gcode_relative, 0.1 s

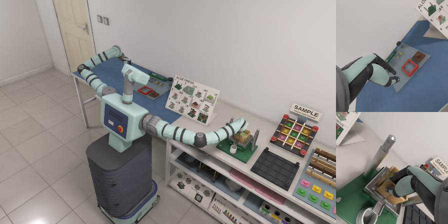R 514 -631 139, 2 11 -99, 100 4 3, 0, tips 13 35 103, 20 46 105, 5 45 104. L 454 398 314, 0 0 -100, -100 9 0, 1, tips 13 -29 104, 13 -49 105, 6 -37 62. Base. Camera -742 -1005 1240, 62 49 -61, 64 -77 3

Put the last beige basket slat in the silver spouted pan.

T2 G91 G1 X0.0 Y0.0 Z0.0 A0.0 B0.0 C0.0 S1.0
